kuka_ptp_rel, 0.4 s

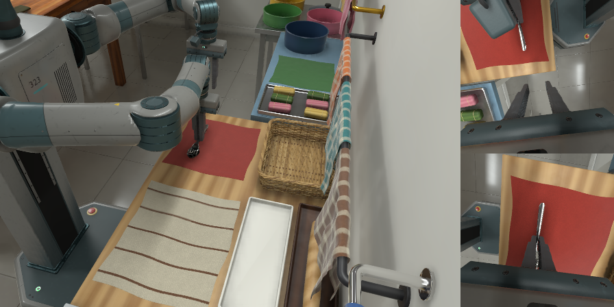R joints 92 -9 -97 90 92 -83 9, 470 200 849, 0 0 -100, 100 0 0, 7. L joints 89 74 -78 128 97 -99 -36, 440 394 938, 0 -1 -100, -100 0 0, 43. Torso joints 624. Base. Camera 779 -694 1616, -16 73 -67, 97 24 3

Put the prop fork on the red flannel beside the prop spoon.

R: PTP_REL {A1 -0.28, A2 -0.11, A3 -0.20, A4 -0.21, A5 -0.25, A6 0.15, A7 -0.07}
R: GRIP(0.4)
